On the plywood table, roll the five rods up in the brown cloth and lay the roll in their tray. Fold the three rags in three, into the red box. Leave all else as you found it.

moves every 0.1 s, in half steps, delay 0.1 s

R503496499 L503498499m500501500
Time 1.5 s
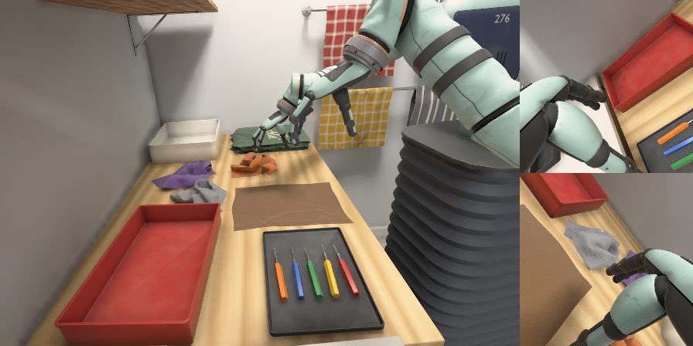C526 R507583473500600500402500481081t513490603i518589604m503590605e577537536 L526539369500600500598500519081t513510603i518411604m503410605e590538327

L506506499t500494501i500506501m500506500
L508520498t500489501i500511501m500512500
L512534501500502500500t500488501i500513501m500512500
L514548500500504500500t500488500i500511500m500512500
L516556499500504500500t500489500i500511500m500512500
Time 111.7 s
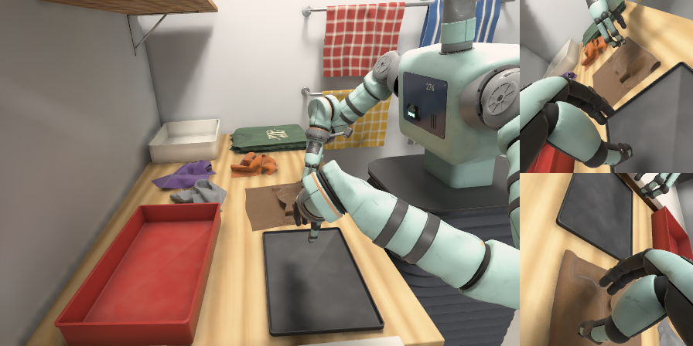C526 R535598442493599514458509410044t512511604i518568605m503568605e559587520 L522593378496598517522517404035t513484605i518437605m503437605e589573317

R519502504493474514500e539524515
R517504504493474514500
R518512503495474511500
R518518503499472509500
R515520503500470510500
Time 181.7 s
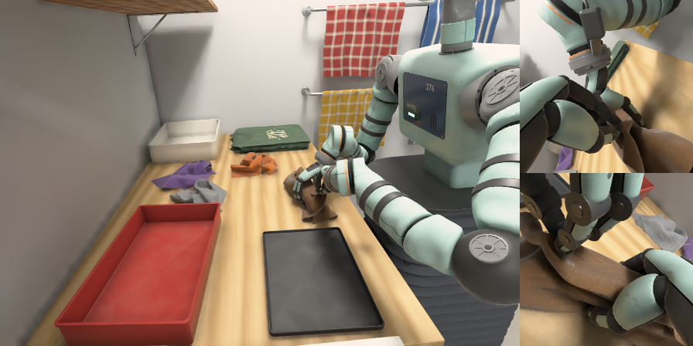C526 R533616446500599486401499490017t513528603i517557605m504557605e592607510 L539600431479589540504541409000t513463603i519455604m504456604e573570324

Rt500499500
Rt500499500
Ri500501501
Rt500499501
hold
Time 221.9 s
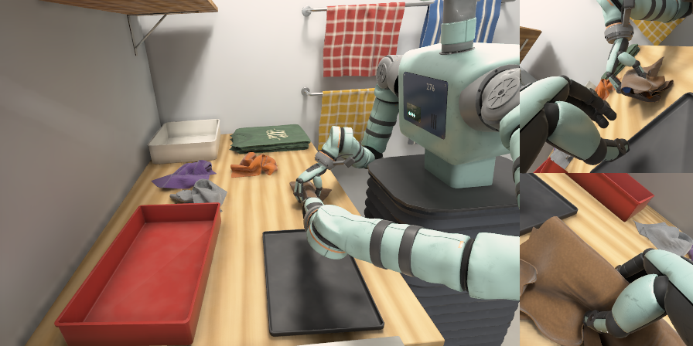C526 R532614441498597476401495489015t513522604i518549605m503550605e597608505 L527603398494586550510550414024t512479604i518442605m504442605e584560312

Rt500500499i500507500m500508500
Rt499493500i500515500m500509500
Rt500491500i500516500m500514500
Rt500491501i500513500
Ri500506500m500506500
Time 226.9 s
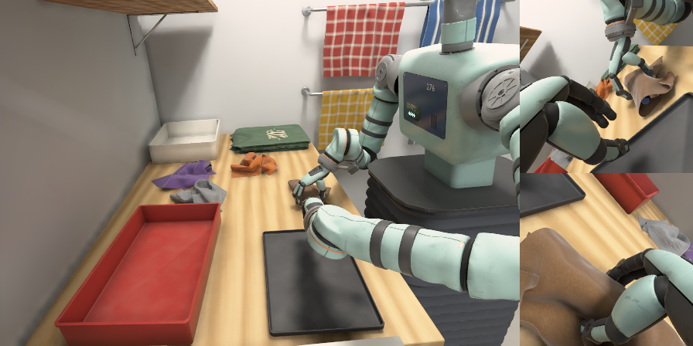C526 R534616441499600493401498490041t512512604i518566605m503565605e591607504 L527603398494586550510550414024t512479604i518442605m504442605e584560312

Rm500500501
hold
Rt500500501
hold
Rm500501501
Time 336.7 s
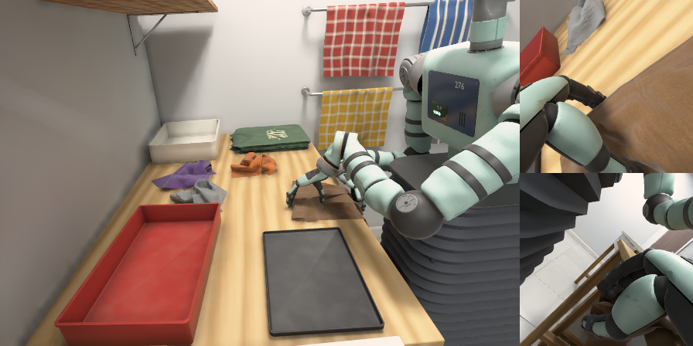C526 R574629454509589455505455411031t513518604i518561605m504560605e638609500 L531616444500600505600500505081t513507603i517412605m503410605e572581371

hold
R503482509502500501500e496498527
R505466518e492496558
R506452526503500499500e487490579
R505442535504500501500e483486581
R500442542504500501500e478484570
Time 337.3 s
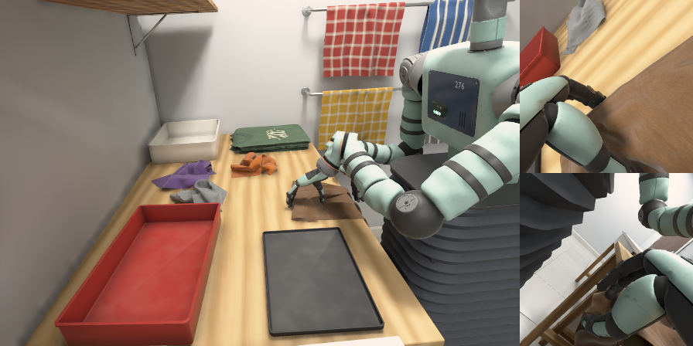C526 R575621459508590458505457410030t513518604i518561605m504560605e636607511 L531616444500600505600500505081t513507603i517412605m503410605e572581371

R497448547506498502500e477484562
R492454553506498502500e475482561
R487460557505500503500
R485462560507500505500
R483464559508500503500
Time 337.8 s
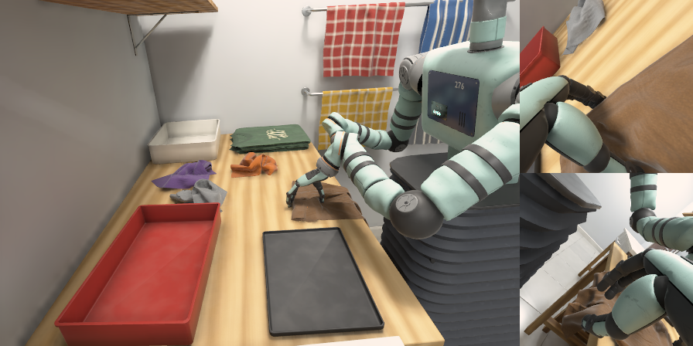C526 R572609474506593463507463407030t513518604i518561605m504560605e631602529 L531616444500600505600500505081t513507603i517412605m503410605e572581371

R482466558508500503500e476470549
R479466556507500505500e475472543
R464474548505500503500e463474535
R450482541e451480525 L502496497
R440490531499500502500e446484511 Lt499503501
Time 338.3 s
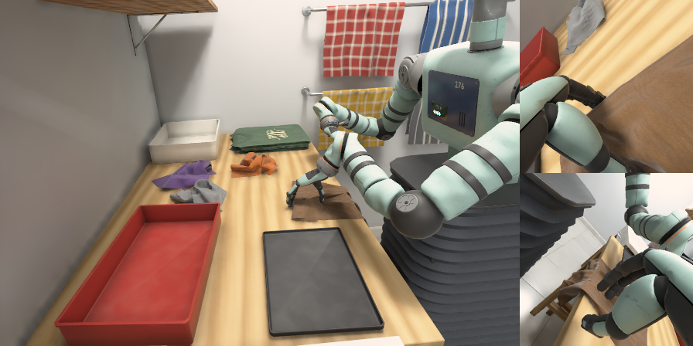C526 R564601490503595468508468406030t513518604i518561605m504560605e623594543 L531616445500600505600500505081t513507603i517412605m503410605e572581371

R435496523497500501500e443488502 Lt499504501
R435496521497500501500e442490499 Lt500503500
R433498519497500501500e441490498
R433498519497500501500e441488493
R435498521
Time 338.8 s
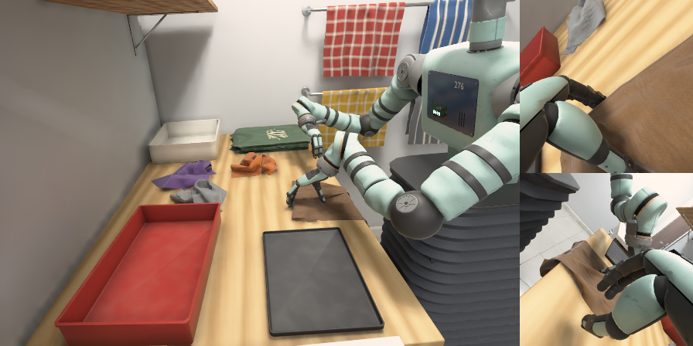C526 R545600497504594465508465407030t513518604i518561605m504560605e608590545 L531616444500600505600500505081t513511603i517412605m503410605e572581371

R435498521499502502500
R437498517497502501500
R450498512
R467496509
R485496504501500503500
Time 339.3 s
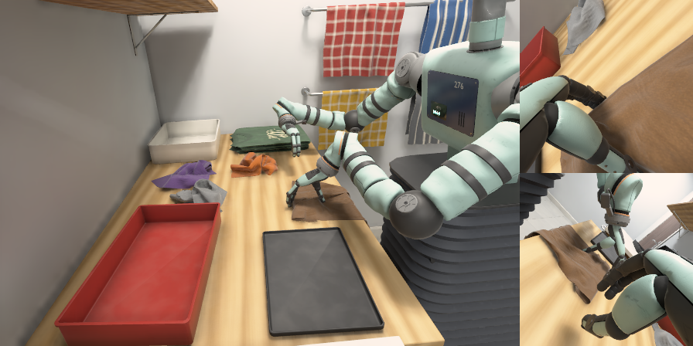C526 R528600502504593463508463408030t513518604i518561605m504560605e593585543 L531616444500600505600500505081t513511603i517412605m503410605e572581371

hold
hold
hold
hold
hold
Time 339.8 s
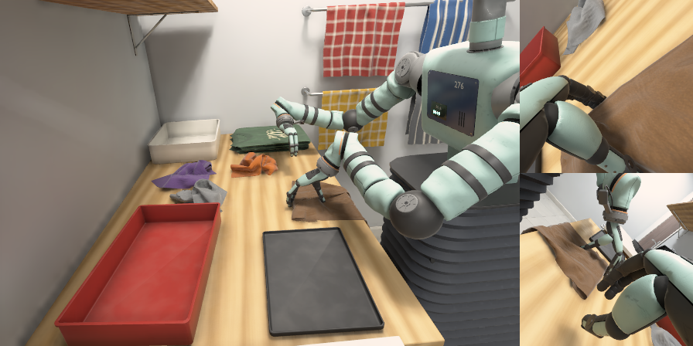C526 R527600503503593463508463408030t513518604i518561605m504560605e591584543 L531616444500600505600500505081t513511603i517412605m503410605e572581371

R502496497
hold
hold
hold
hold
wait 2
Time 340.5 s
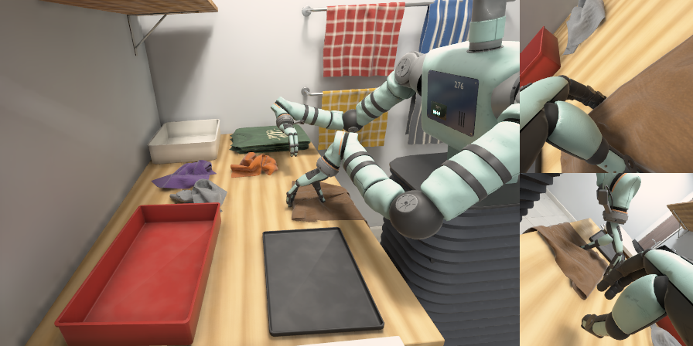C526 R527600502503593463508463408030t513518604i518561605m504560605e591584543 L531616444500600505600500505081t513511603i517412605m503410605e572581371

L501498498t500497501i500502500m500503500
L498498499t500491502i500508501m500508501
L498496499500502500500t500487501i500511500m500513500
Lt500489501i500507500m500513500
L498500499t500500501i500495499m500512500
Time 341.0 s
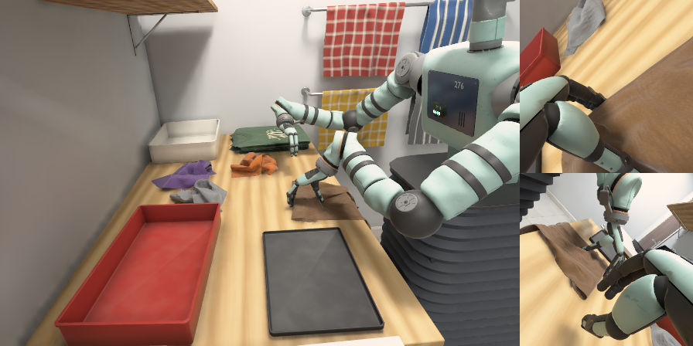C526 R527600502503593463508463408030t513518604i518561605m504560605e591584543 L531615444500600505600500505077t512508602i517419606m503418605e572581371

L497500498501502503500t500495503i500499500m500502500
Lt500490504i500503501m500503500
L499500497500502500500t500486504i500507501
L498500499500502500500t500486503i500504500
L498500499t500485503i500504500m500504500
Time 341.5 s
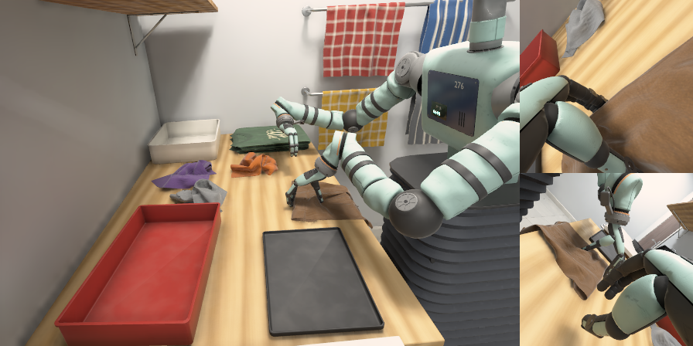C526 R527600502503593463508463408030t513518604i518561605m504560605e591584543 L530615444500600505600500503077t513510603i517420607m503420605e572580370

L499500497i500504500
L499500497500502500500i500504500
L498502499i500504500
L498502496i500504500
L499500497499502502500i500504500
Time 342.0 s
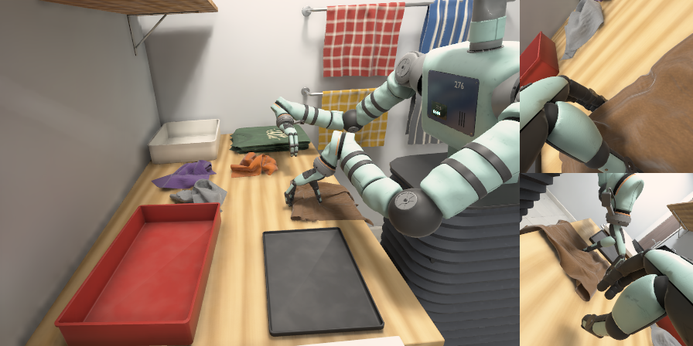C526 R527600502503593463508463408030t513518604i518561605m504560605e591584543 L529615444500600506600500502076t512509604i517420607m503421605e571580370

L499500497i500504500
L499502497i500504500
L498502496502502501500i500504500
Li500504500
L498502499i500504500
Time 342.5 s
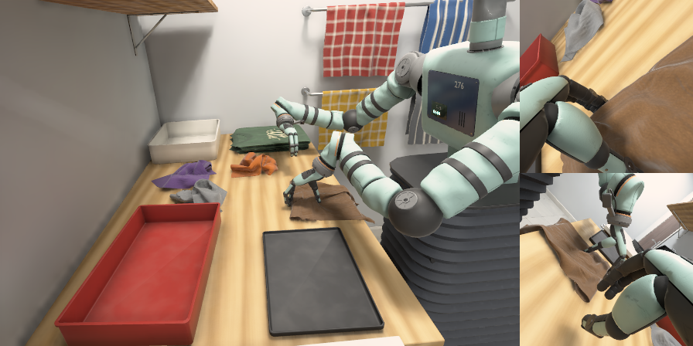C526 R527600502503593463508463408030t513518604i518561605m504560605e591584543 L528615444499600506600501500076t513509604i518420607m503421605e571579369

L498502499499502502500i500504500
L499500497i500504500
L498500496i500504500
L497502498500502500500i500504500
hold
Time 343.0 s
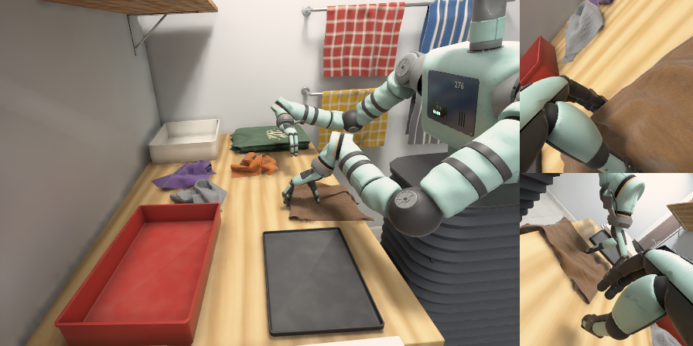C526 R527600502503593463508463408030t513518604i518561605m504560605e591584543 L527615444499600505600501499076t513509604i518420607m503421605e571579369

L499500497
hold
hold
hold
hold
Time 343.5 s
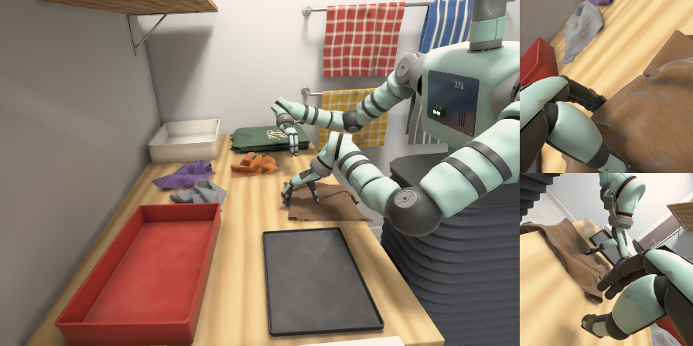C526 R527600502503593463508463408030t513518604i518561605m504560605e591584543 L526615444499600505600501498076t512509604i518420607m503421605e570578369

hold
Li500504500
Li500504500
Li500504500
Li500504500
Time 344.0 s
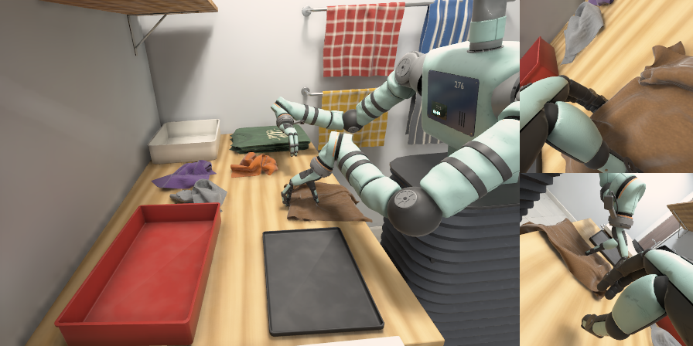C526 R527600502503593463508463408030t513518604i518561605m504560605e591584543 L526615444499600505600501498075t512509604i518420607m503421605e570578369

Li500504500
hold
hold
hold
hold
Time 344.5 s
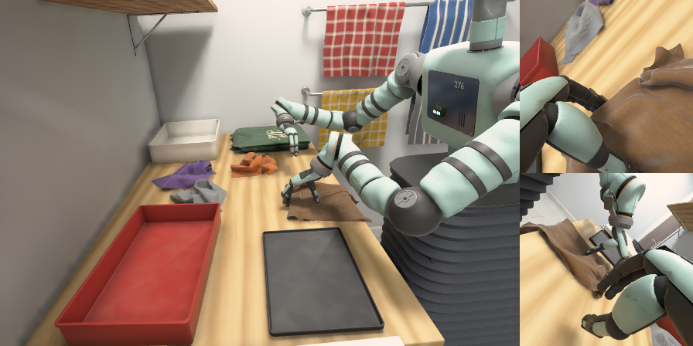C526 R527600502503593463508463408030t513518604i518561605m504560605e591584543 L526615444499600505600501498075t512509604i518420607m503421605e570578369

hold
hold
hold
hold
hold
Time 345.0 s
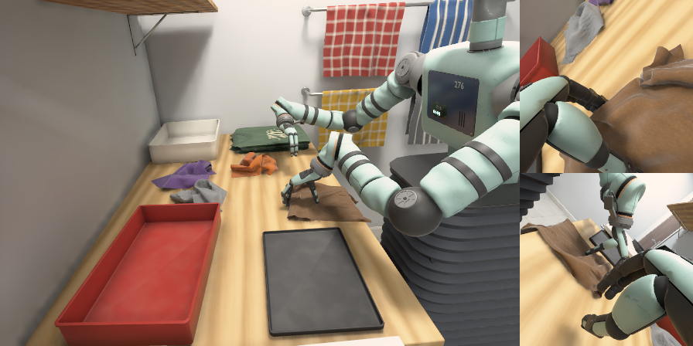C526 R527600502503593463508463408030t513518604i518561605m504560605e591584543 L526615444499600505600501498075t512509604i518420607m503421605e570578369

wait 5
Li500504500
hold
hold
hold
hold
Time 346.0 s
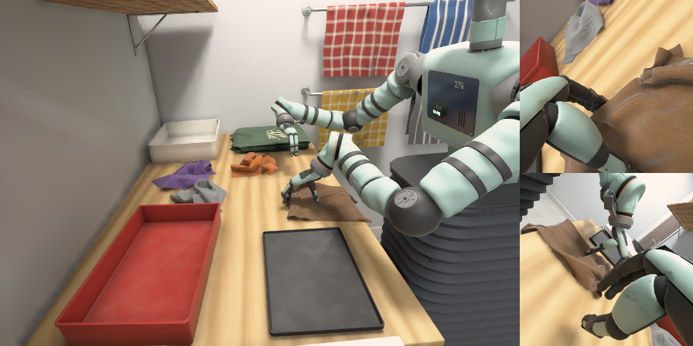C526 R527600502503593463508463408030t513518604i518561605m504560605e591584543 L526615444499600505600501498075t512509604i518420607m503421605e570578369

hold
hold
hold
hold
hold
hold
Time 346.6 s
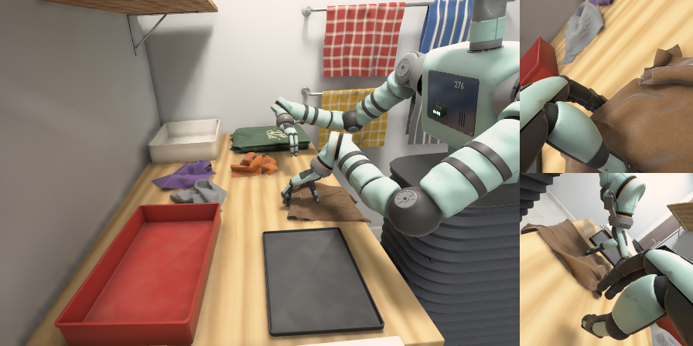C526 R527600502503593463508463408030t513518604i518561605m504560605e591584543 L526615444499600505600501498075t512509604i518420607m503421605e570578369

hold
hold
hold
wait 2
Li500504500
hold
